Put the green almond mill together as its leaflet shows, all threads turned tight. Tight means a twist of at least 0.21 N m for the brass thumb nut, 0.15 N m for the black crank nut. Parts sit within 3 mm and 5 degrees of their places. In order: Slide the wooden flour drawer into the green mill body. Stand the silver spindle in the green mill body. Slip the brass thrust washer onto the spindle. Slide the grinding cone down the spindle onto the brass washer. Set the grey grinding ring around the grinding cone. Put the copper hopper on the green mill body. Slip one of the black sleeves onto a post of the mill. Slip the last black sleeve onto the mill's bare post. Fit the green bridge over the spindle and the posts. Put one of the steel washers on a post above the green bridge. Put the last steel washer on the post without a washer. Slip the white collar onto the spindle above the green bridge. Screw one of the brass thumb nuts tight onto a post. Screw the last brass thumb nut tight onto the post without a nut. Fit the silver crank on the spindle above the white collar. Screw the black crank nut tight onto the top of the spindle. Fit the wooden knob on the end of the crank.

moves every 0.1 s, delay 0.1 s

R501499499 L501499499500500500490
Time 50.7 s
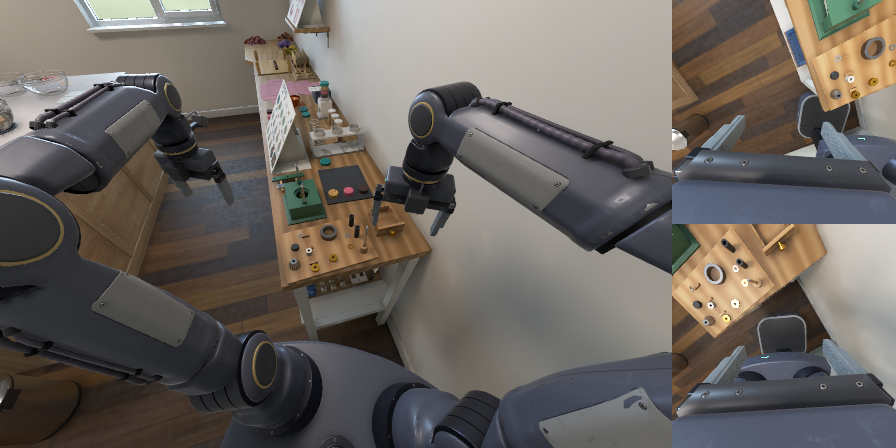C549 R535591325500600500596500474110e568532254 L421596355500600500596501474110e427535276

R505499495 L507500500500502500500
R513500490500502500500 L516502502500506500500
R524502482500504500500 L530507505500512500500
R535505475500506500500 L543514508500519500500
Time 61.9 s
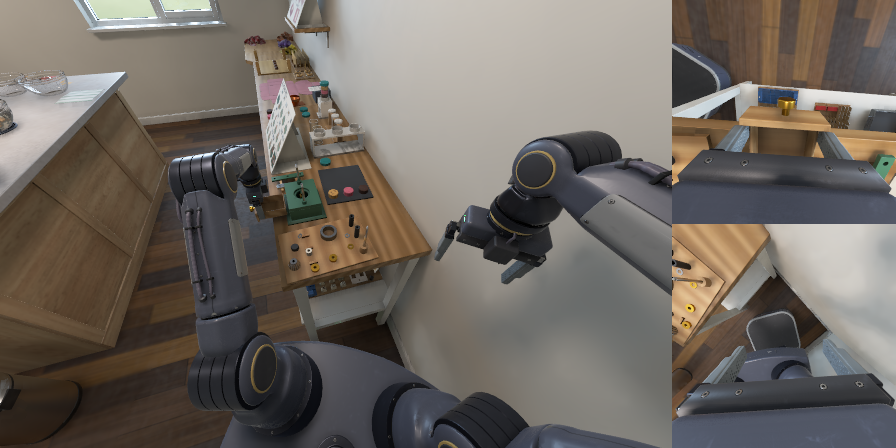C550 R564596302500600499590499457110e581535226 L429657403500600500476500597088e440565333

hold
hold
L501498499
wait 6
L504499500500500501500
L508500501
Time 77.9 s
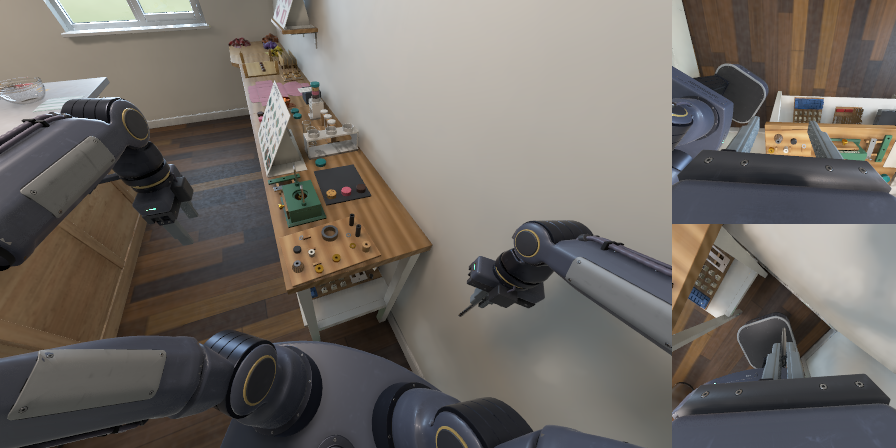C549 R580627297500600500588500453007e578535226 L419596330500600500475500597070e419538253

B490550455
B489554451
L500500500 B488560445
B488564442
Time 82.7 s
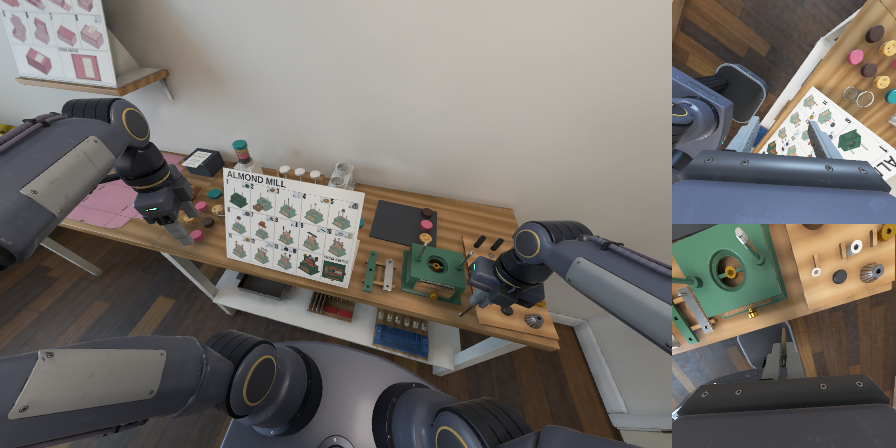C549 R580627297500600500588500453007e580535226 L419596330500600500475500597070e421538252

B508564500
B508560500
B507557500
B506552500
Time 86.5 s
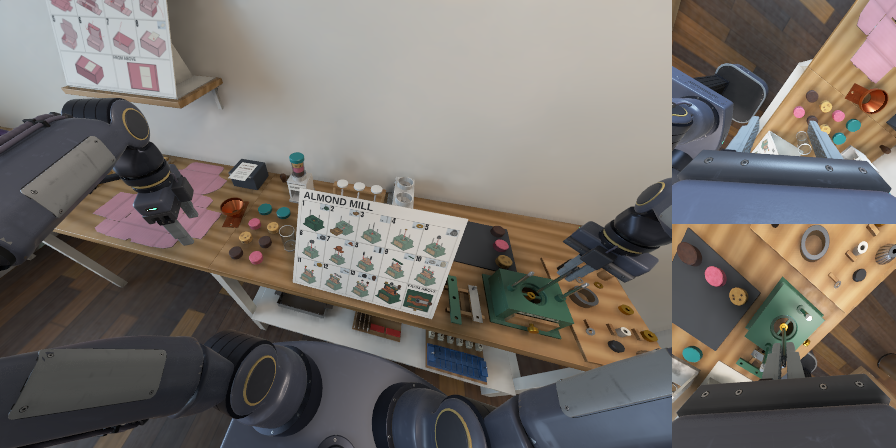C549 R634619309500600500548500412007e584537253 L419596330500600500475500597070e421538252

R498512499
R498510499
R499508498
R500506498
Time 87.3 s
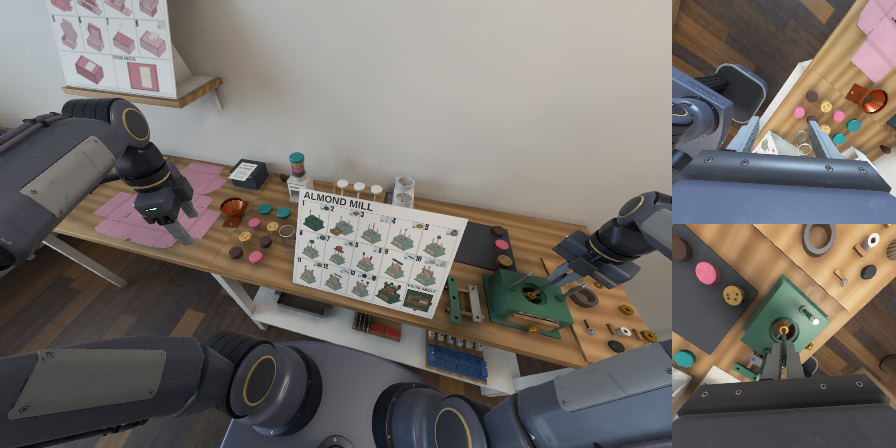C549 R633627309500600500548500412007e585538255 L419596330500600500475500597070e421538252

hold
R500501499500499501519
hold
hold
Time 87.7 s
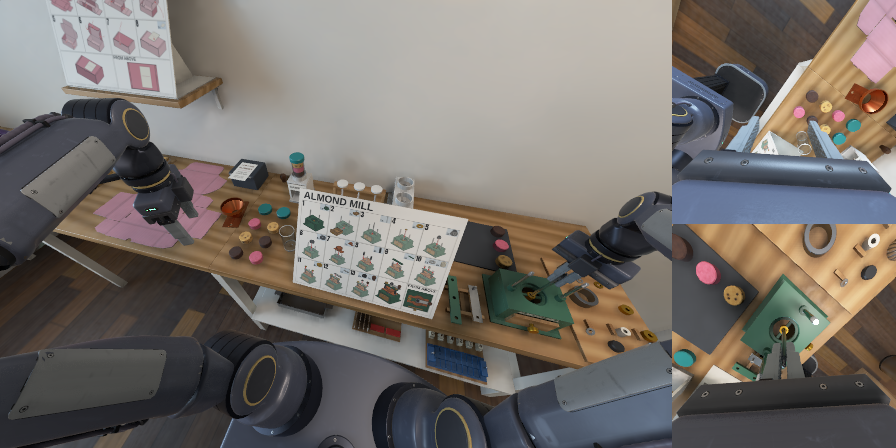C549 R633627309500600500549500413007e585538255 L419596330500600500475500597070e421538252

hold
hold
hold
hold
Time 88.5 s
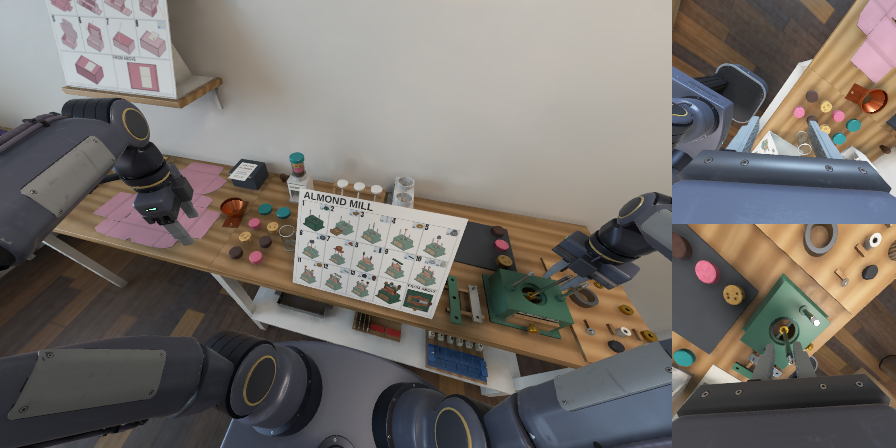C549 R633627309500600500549500413026e585538255 L419596330500600500475500597070e421538252

R500497499
R500488499
R499476499
R500463499500501500500
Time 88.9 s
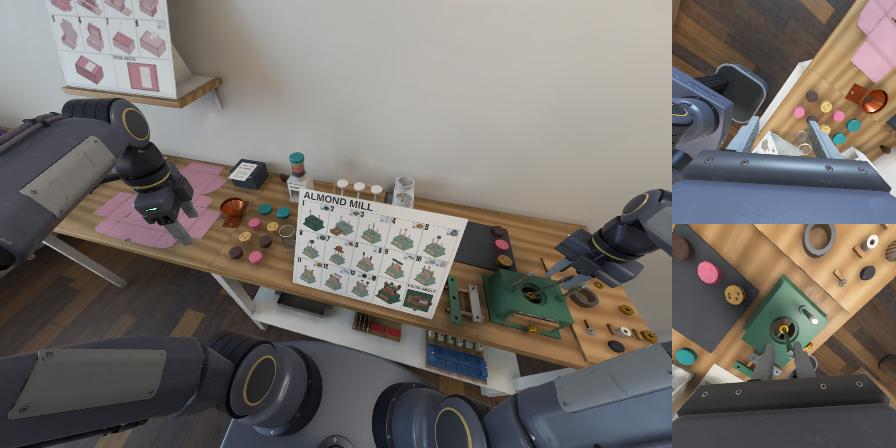C549 R633624309499600500549500413026e585538254 L419596330500600500475500597070e421538252

R501456499500501500508
R504458500500503500500
R508470501499507501500
R514484502499511502500
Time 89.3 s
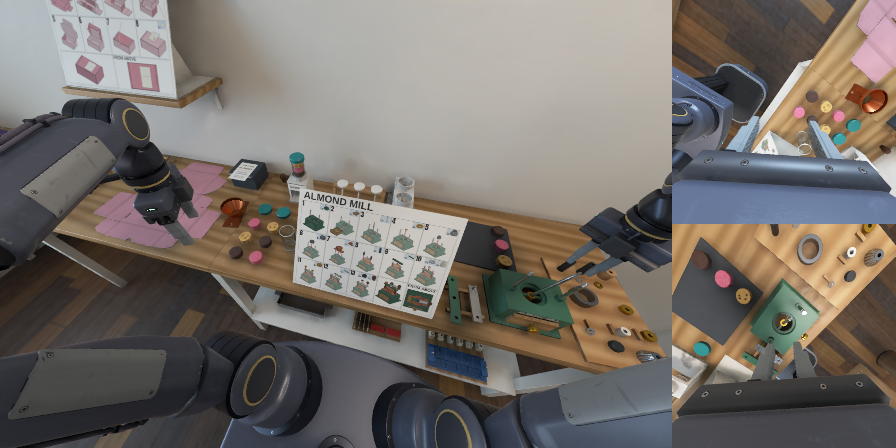C549 R634607309500600500546500411026e584536251 L419596330500600500475500597070e421538252

R518497503499515503500
R523507503499523504500
R529513504499531505500
R532516505499535506500
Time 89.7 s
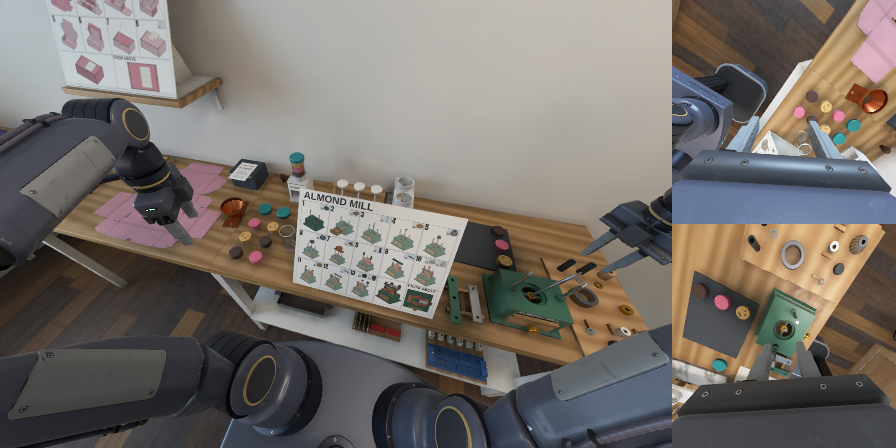C549 R643607310494600499520500402034e587539258 L419596330500600500475500597070e421538252

R532516507500538507500
R531515507501539507500
R530515506502540507500
R529514506503540506500
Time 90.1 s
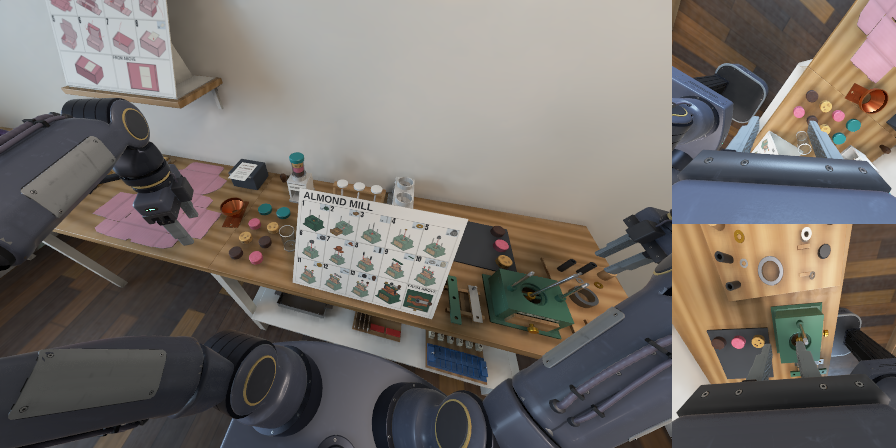C549 R656614313485599505466500406034e596549270 L419596330500600500475500597070e421538252

R529514507504541505500
R530513508505540505500
R530513508506539504500
R531513508507540503500
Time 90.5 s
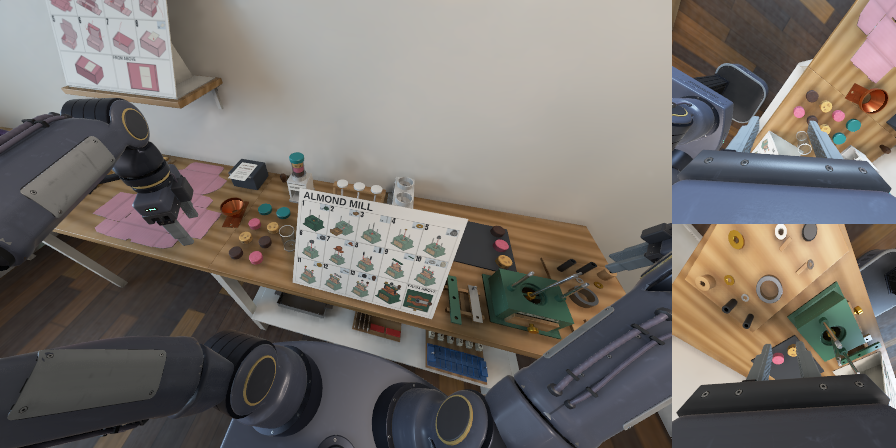C549 R668620316484597520420499440034e605558273 L419596330500600500475500597070e421538252

R532513508507541502500
R533514507507540502500
R535514507507539501500
R537515507507538499500
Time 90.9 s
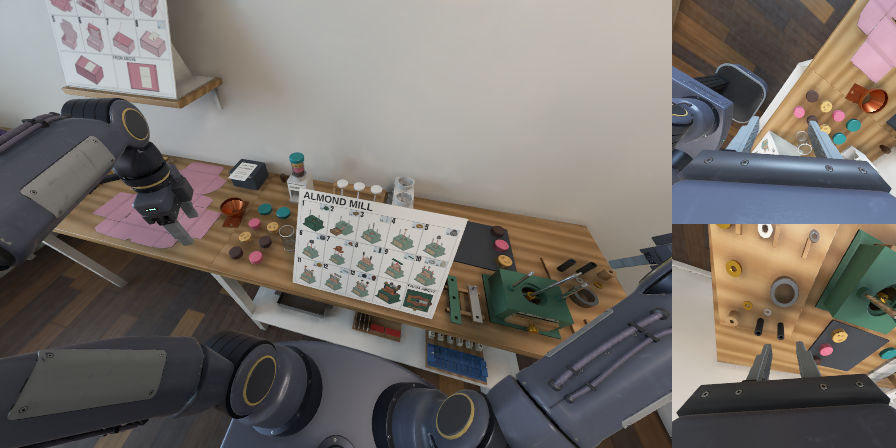C549 R680625319495594534401499486034e610563273 L419596330500600500475500597070e421538252

R536514507507535498500e503511510
R531515505505529498500
R526517504504523498500
R519522503503515498500
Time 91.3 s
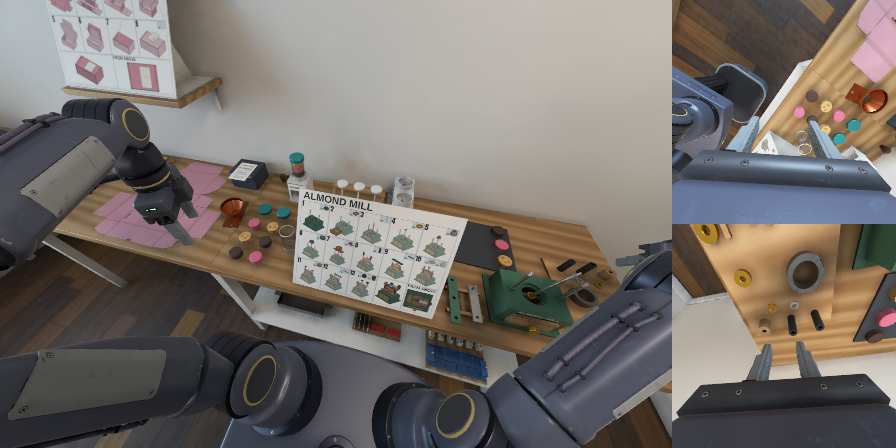C549 R697633322516590539408499540034e612569277 L419596330500600500475500597070e421538252

R513530501502510498500
R507536500501505499500
R503536500
R500529500500501500500
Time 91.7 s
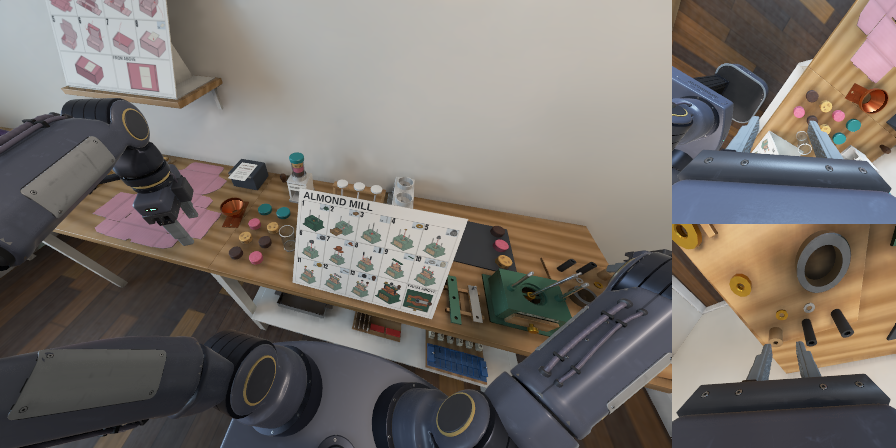C549 R702644323523589539414500551034e615574279 L419596330500600500475500597070e421538252

R499520499
R499509499
hold
hold
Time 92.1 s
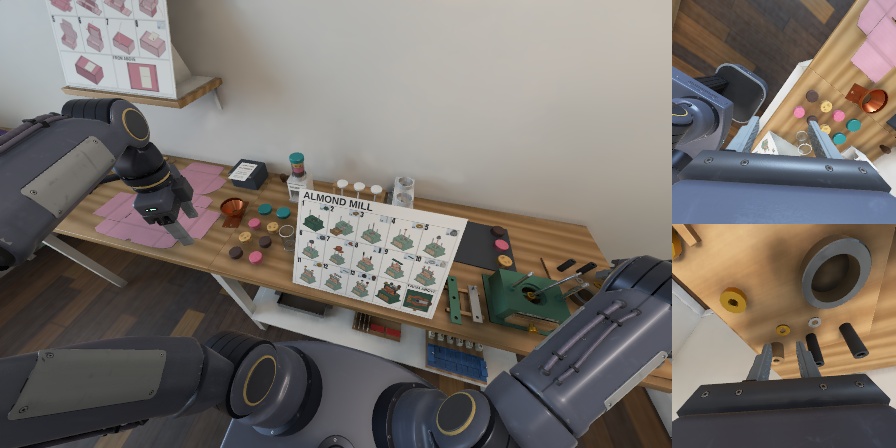C549 R702654323523589539414499552034e616578280 L419596330500600500475500597070e421538252

hold
hold
hold
R499498499
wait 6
R498505499
R498511499500499499500
R499516499
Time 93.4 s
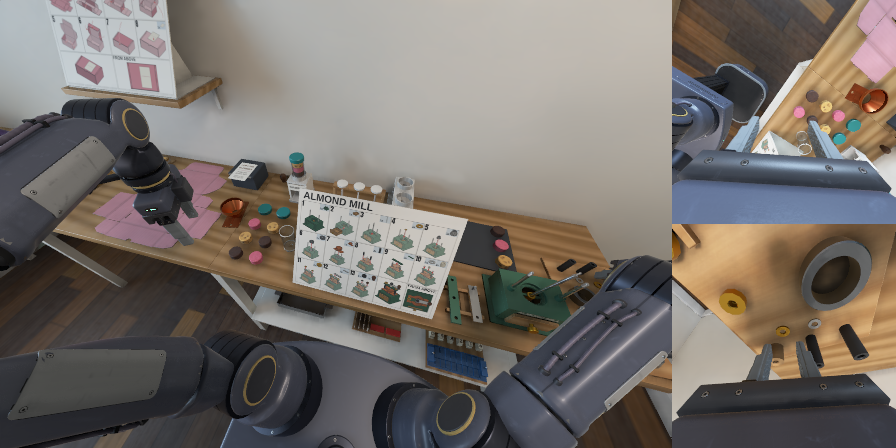C549 R702655322523589539414500552034e616578280 L419596330500600500475500597070e421538252

R499514499
R499509499
hold
hold
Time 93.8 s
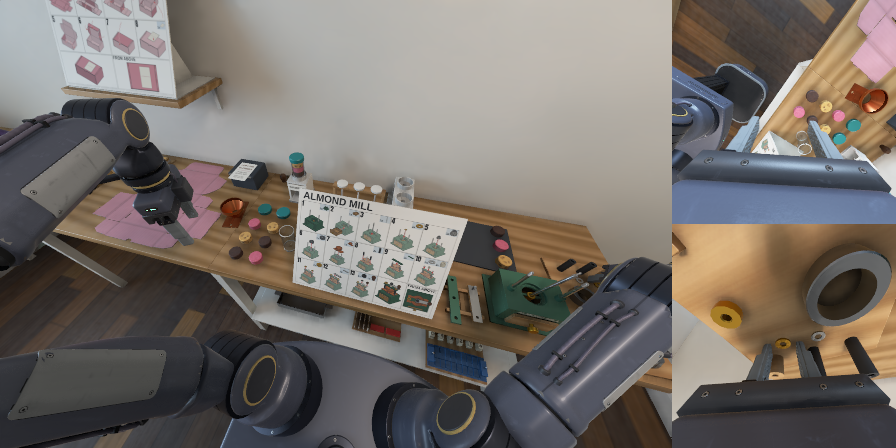C549 R702660322523589539414500551034e617580280 L419596330500600500475500597070e421538252

R499499499500500500494
hold
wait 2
R500499499500500500494
hold
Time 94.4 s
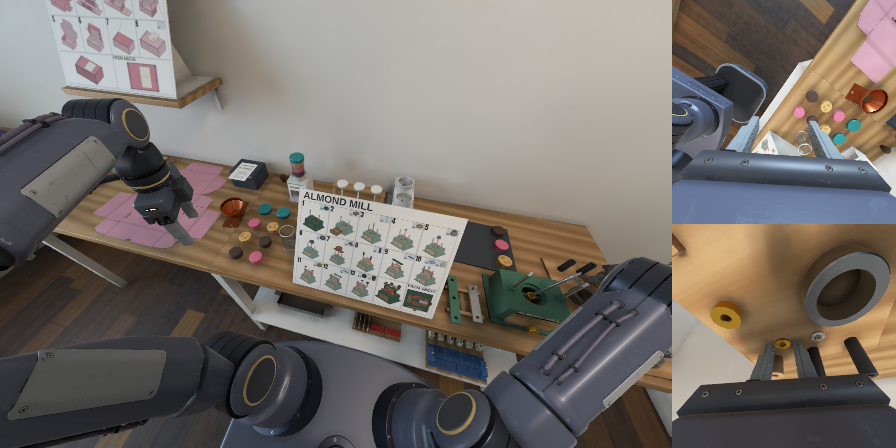C549 R701660322523589539414500551028e617580280 L419596330500600500475500597070e421538252

R500499499500500500494
hold
hold
R499499500500500500494
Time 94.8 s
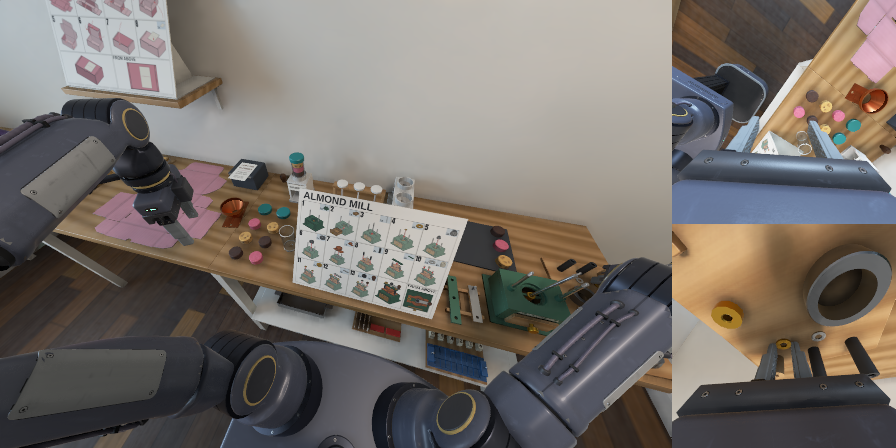C549 R702660322523589539414500551020e617580280 L419596330500600500475500597070e421538252

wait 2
R499488499
R499474499
R499457499
R496448498
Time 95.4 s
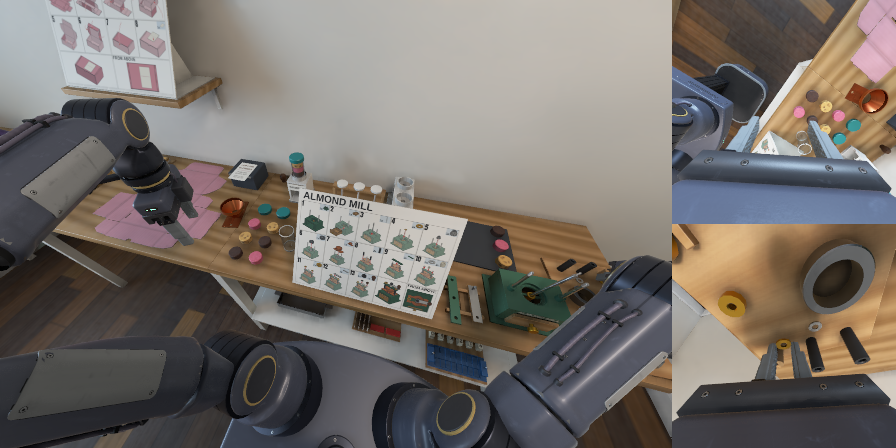C549 R701653322523589539414500551019e616578280 L419596330500600500475500597070e421538252

R490447496
R481454494500499500500
R470462490500497500500
R460468486500495500500
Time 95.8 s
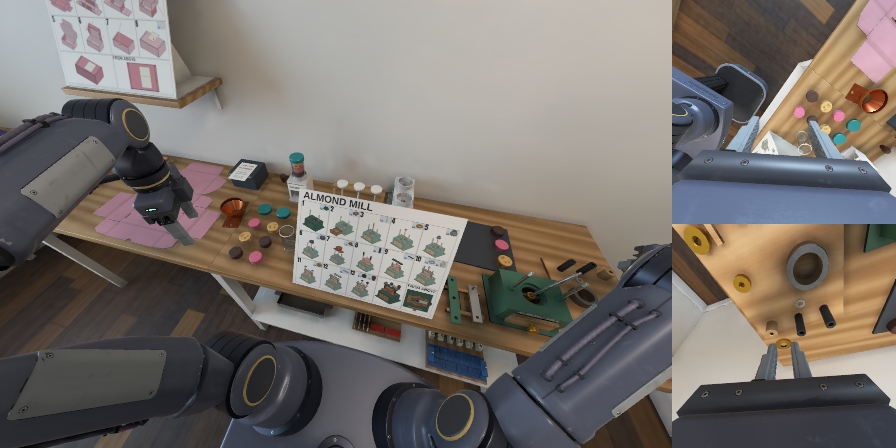C549 R696633321523589539413500550019e610567277 L419596330500600500475500597070e421538252

R451472482500494500500
R446473481500493500500
R443473480499492501500
R442474481499491501500
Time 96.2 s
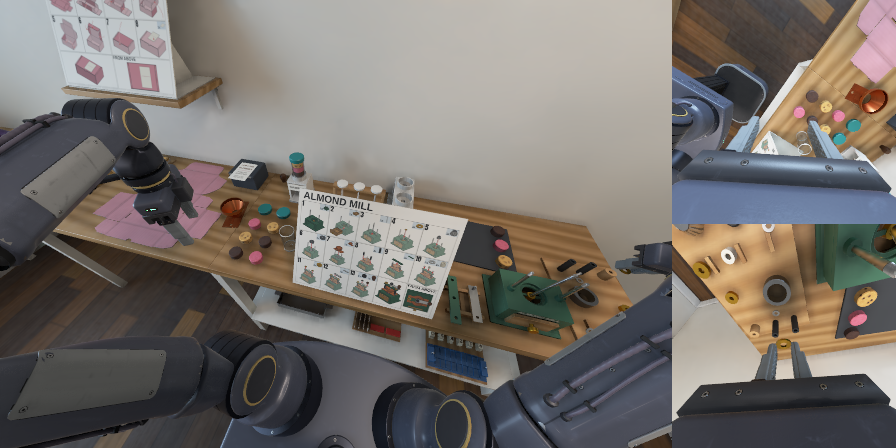C549 R676621314520589542409501542019e596548268 L419596330500600500475500597070e421538252

R443475480500492501500
R443476480500492501500
R449482482499494501500
R457490485499495500500
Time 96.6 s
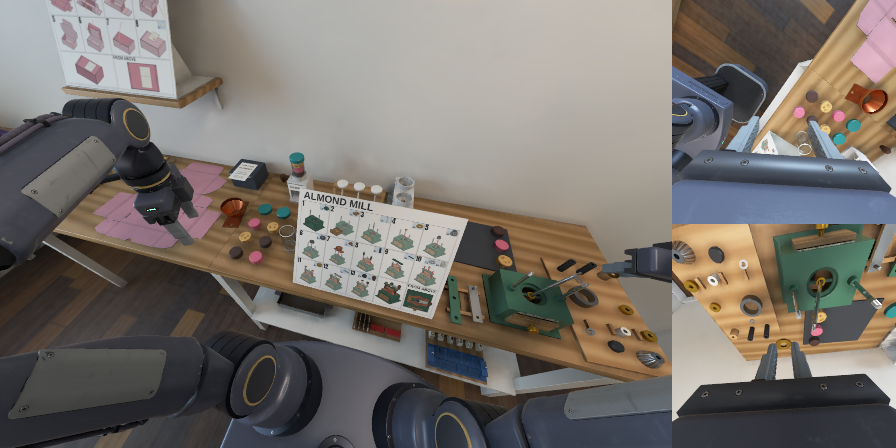C549 R652611307515589544405500531019e582535245 L419596330500600500475500597070e421538252

R469498489500497500500
R481501493500498500500
R490502497
R496500499
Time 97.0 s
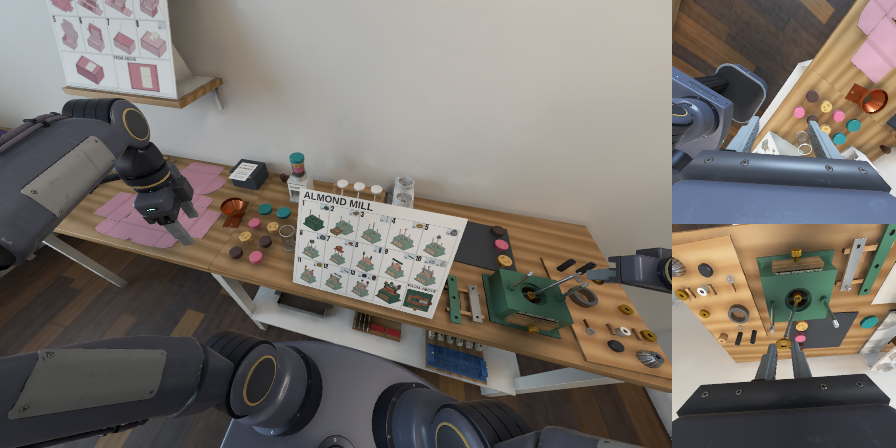C549 R641611304513589544404501528019e580535226 L419596330500600500475500597070e421538253

hold
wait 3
R501500499
R501501499
hold
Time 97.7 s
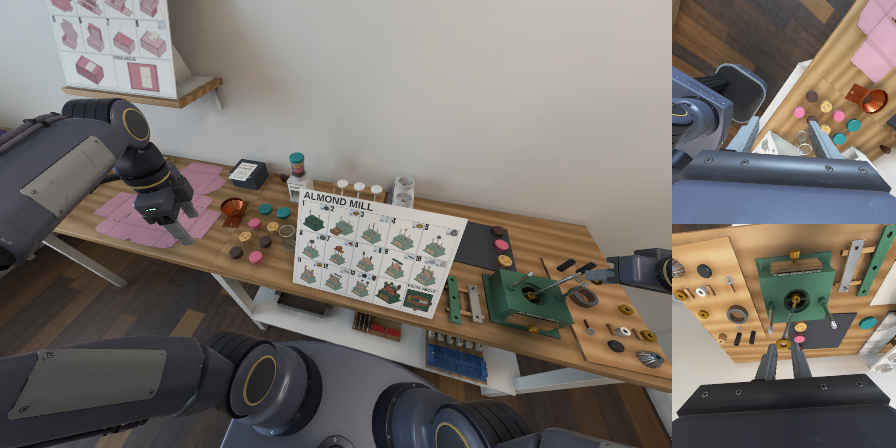C549 R640611304513589544404500527019e580535225 L419596330500600500475500597070e421538252

hold
hold
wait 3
R502499506
R505500513
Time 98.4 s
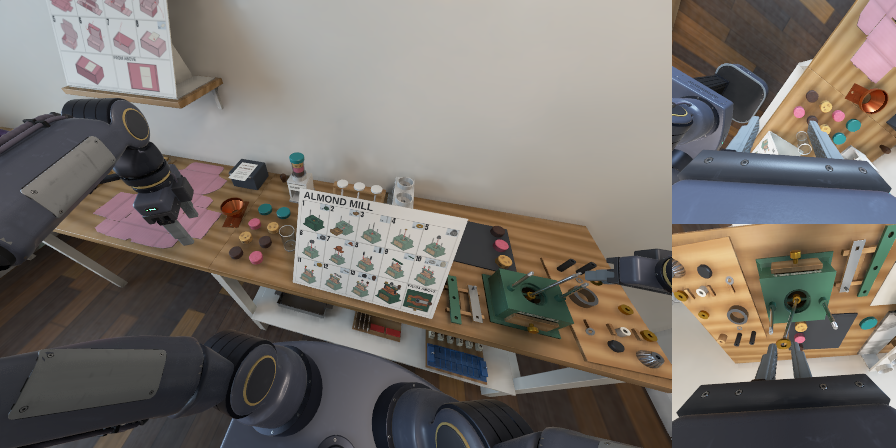C549 R640611304513589544404500528019e580535225 L419596330500600500475500597070e421538252

R507504518
R508507518
R506508513
R503508506
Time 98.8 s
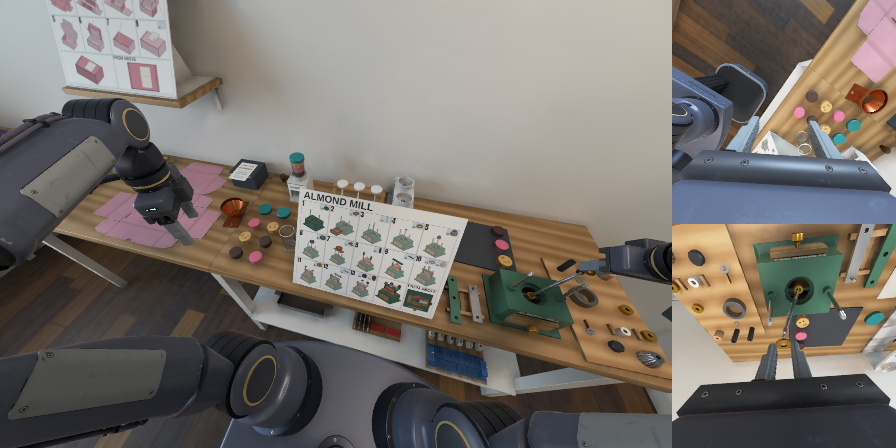C549 R644613311513589543404500527019e580534236 L419596330500600500475500597070e421538252

R501505501
hold
hold
R499499499
hold
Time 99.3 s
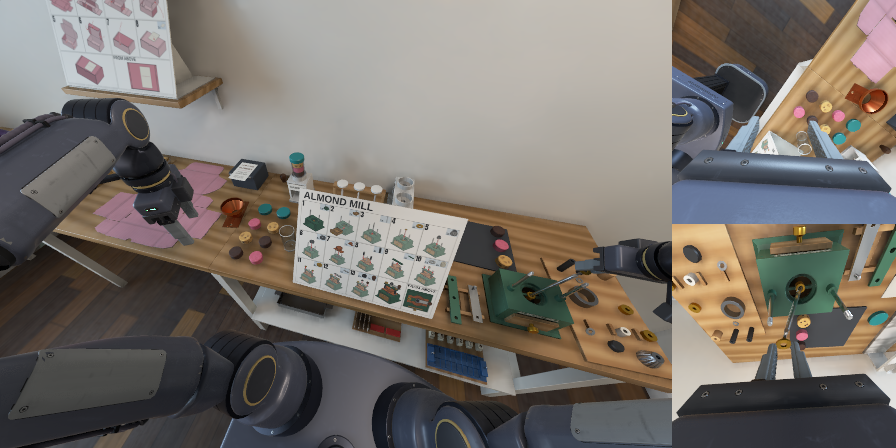C549 R644615312513589543404500528019e580534240 L419596330500600500475500597070e421538252

hold
R500499499500500501500
hold
hold
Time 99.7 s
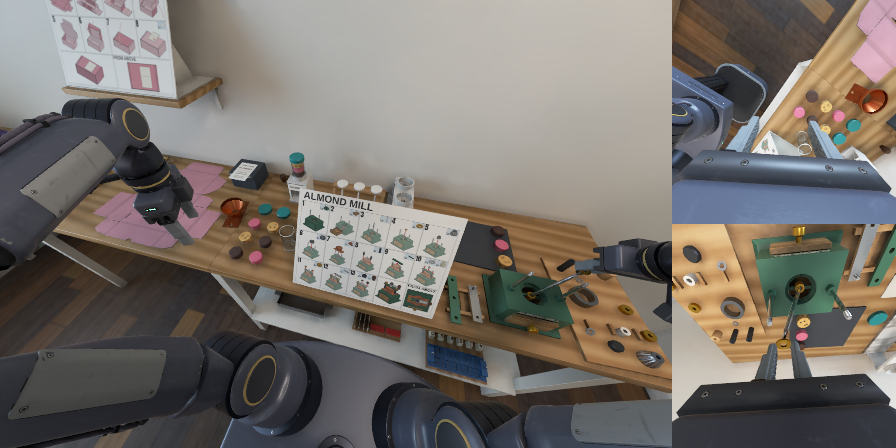C549 R644615312513589544404500527019e580534240 L419596330500600500475500597070e421538252

hold
R499503499501500499500
R497507499502500499500
R495508498
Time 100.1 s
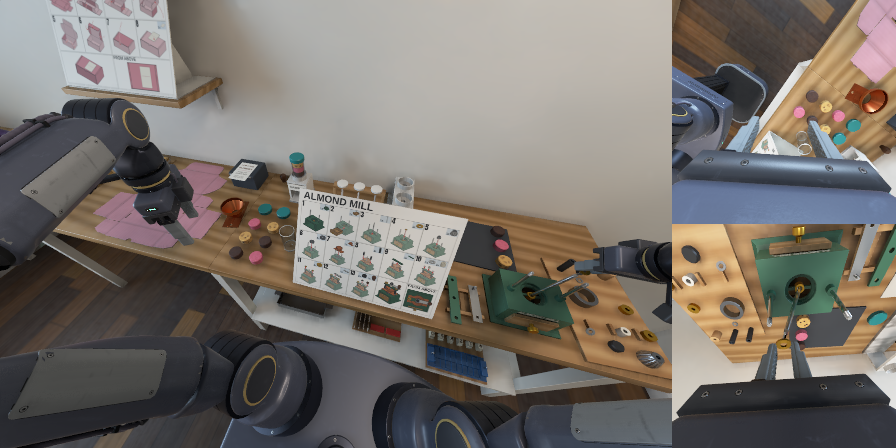C549 R644615312512589544404500528019e580534240 L419596330500600500475500597070e421538252

R494505498
R489501498
R485497498
R485496497
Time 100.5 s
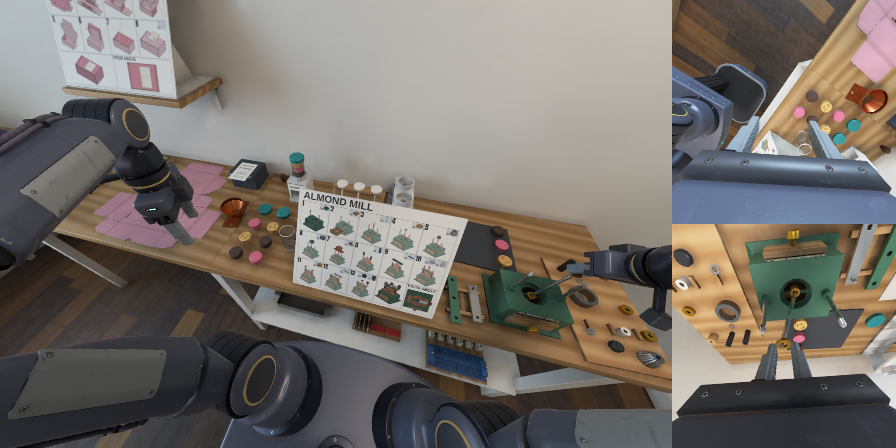C549 R640618311513588545404500527019e580534237 L419596330500600500475500597070e421538252

R487497497
R488498498
R489499498
R491500498
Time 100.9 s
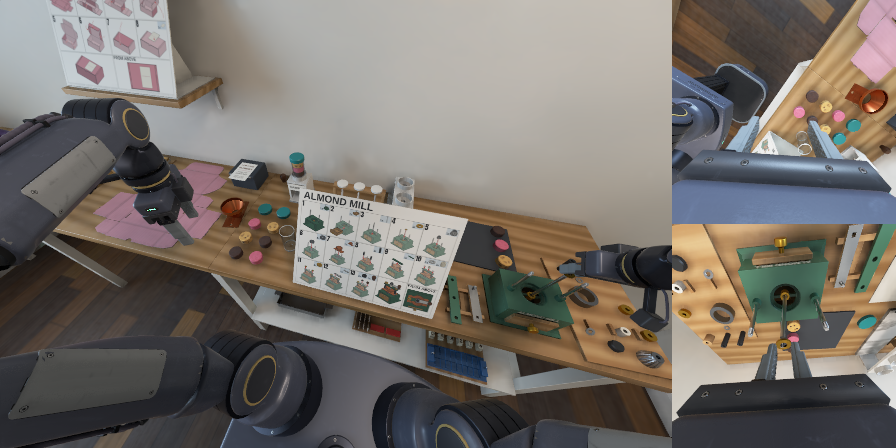C549 R635617311513588545404500528019e580535230 L419596330500600500475500597070e421538252

R495502499
R498504499
R500505499
R500503499
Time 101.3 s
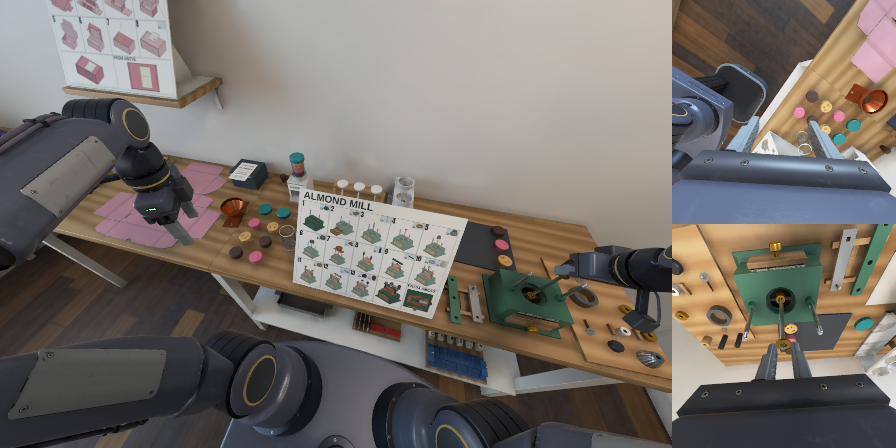C549 R633618310513588545404500527019e580535229 L419596330500600500475500597070e421538252

R500501500
hold
hold
R500507499
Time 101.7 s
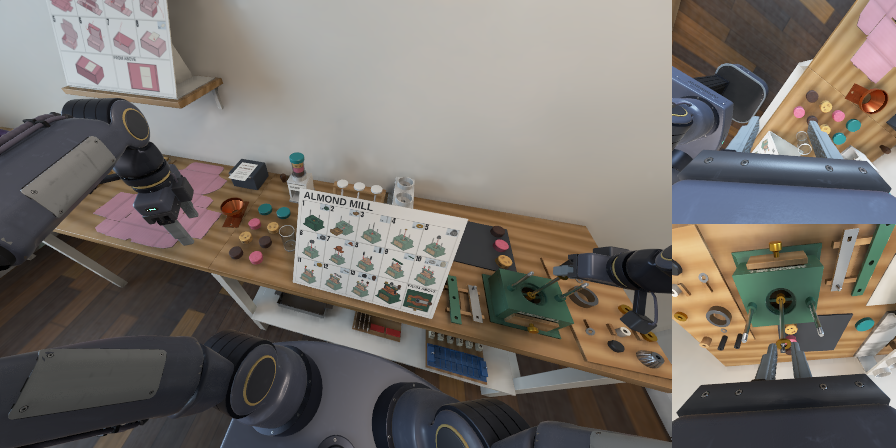C549 R633619311513588545404500528019e580535229 L419596330500600500475500597070e421538252

R500515499
R501521499499500500500
R501523499
R500526499
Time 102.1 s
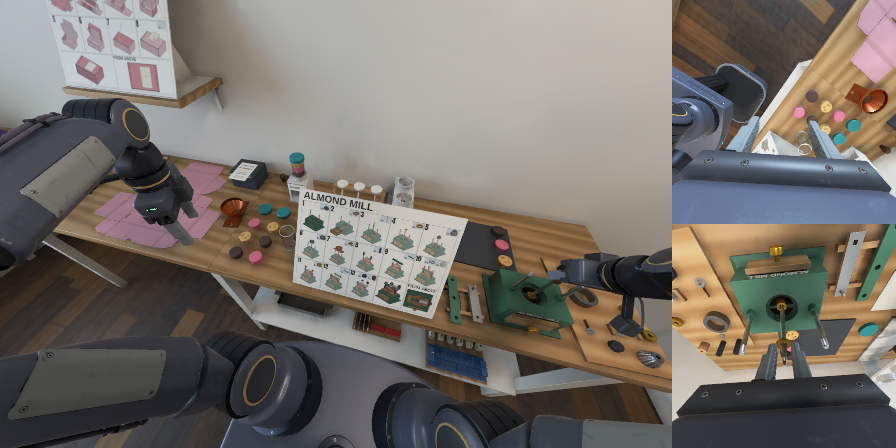C549 R633625311513589544404500527019e580534234 L419596330500600500475500597070e421538252

R500529499e499501528
R500530500
R499527500
R500516499
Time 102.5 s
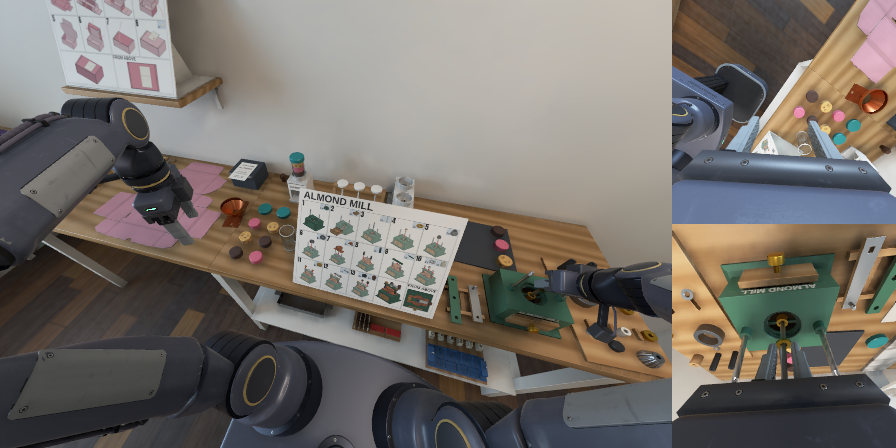C549 R633637311513589544404500527019e580534245 L419596330500600500475500597070e421538252

hold
hold
hold
hold
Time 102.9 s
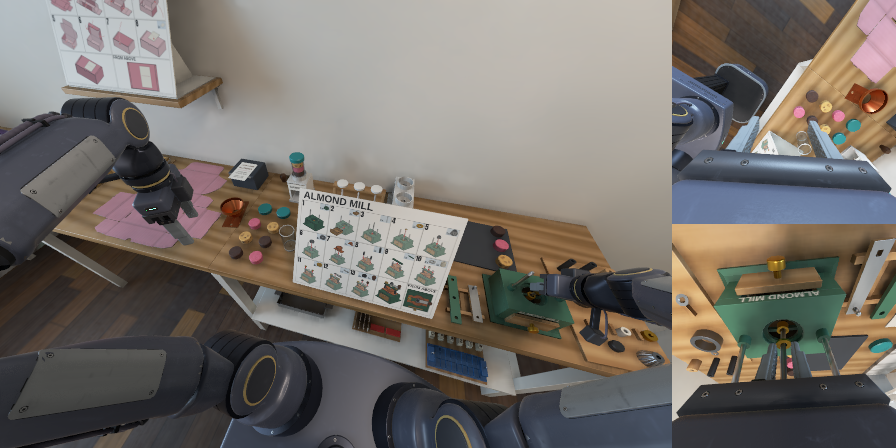C549 R633640311513589544404500527019e581535248 L419596330500600500475500597070e421538252

hold
hold
hold
hold
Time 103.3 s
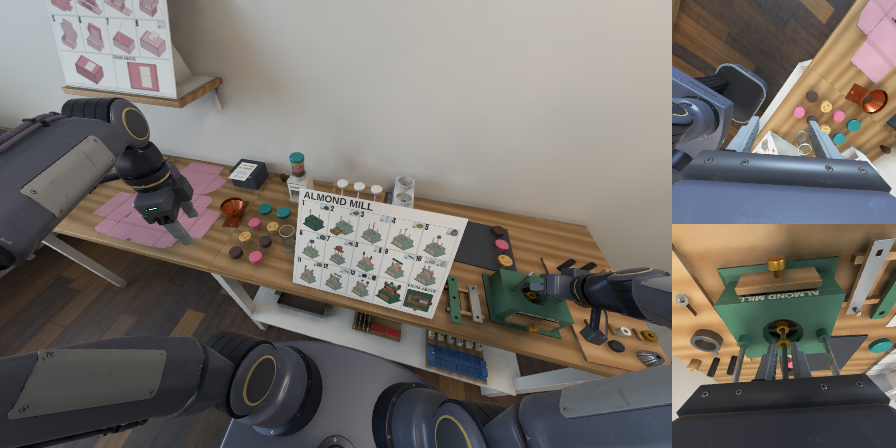C549 R633640311513589544404500527019e581535248 L419596330500600500475500597070e421538252

hold
R500503499499500501500
R500507499498500501500
R500508499498500501500
R500508499
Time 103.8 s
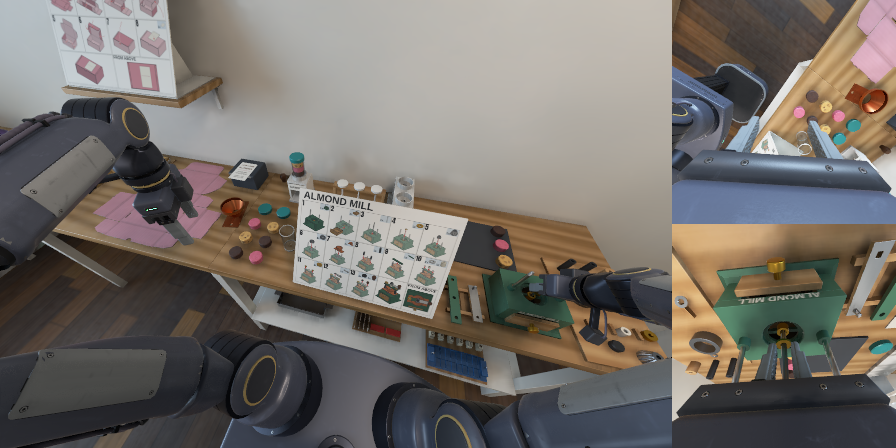C549 R633641311512590543404500527019e582535250 L419596330500600500475500597070e421538252

R500507499499500500500
R500507499
R499504499
hold
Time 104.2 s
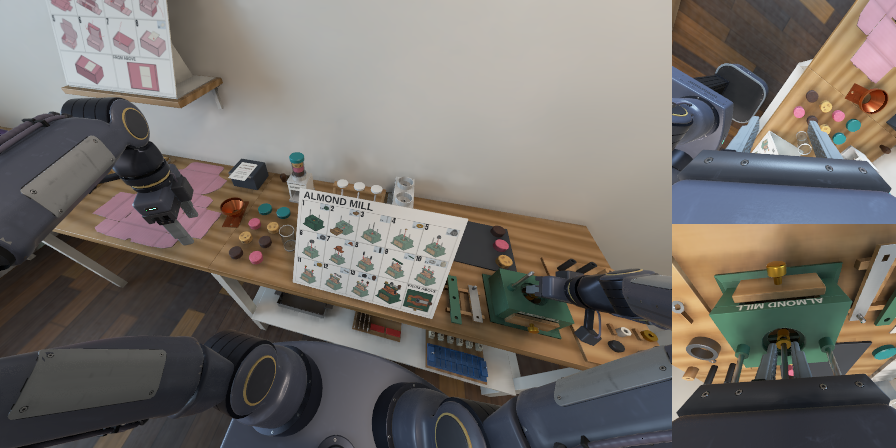C549 R633644310511590542404500528019e583536253 L419596330500600500475500597070e421538252

hold
hold
hold
hold
hold
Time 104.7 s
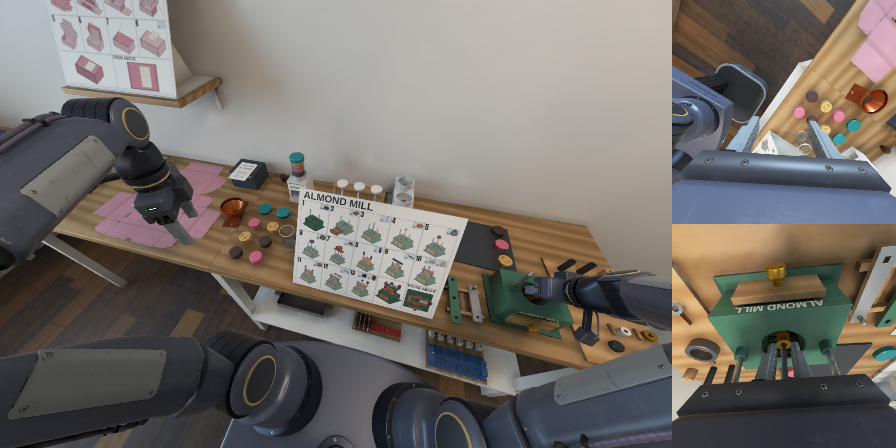C549 R633645310511590541404500527019e583536253 L419596330500600500475500597070e421538252

R500499499500500500510
R500499499500500500507
hold
hold
